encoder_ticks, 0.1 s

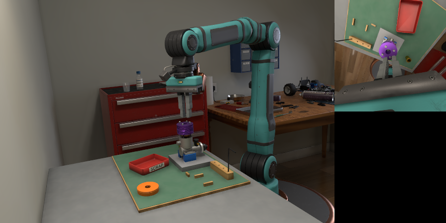R joints -28 -11 107 0 84 167, 488 224 174, 0 0 -100, 65 -76 0, 11. Camera 803 1072 372, -28 -94 -20, -95 30 -8
1732,1922,3267,2047,3000,3948,11

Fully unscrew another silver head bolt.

1733,1922,3272,2047,2995,3946,11
